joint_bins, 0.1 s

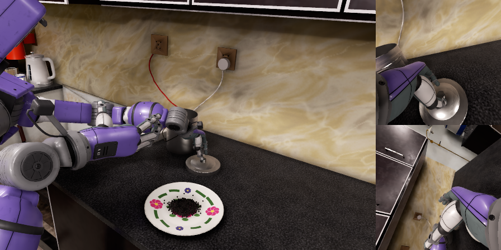R joints 76 49 -21 135 -116 49 -53, 468 -44 391, 8 99 13, 97 -5 -24, 96, tips 15 -12 123, 21 106 124, 4 106 125, -13 107 122. L joints 92 43 -57 70 31 -77 95, 692 378 53, 31 -14 -94, -40 -91 0, 23, tips 15 -20 125, 15 -73 126, 6 -43 74, -10 -40 66. Torso joints 396. Camera 549 -580 599, 7 91 -40, 100 -6 5

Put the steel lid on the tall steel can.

128 128 128 128 128 128 128 255 128 128 128 128 128 128 128 128 128 128 128 128 127 127 128 127 127 130 129 53 128 126 128 128 131 128 128 128 128 128 128 128 128
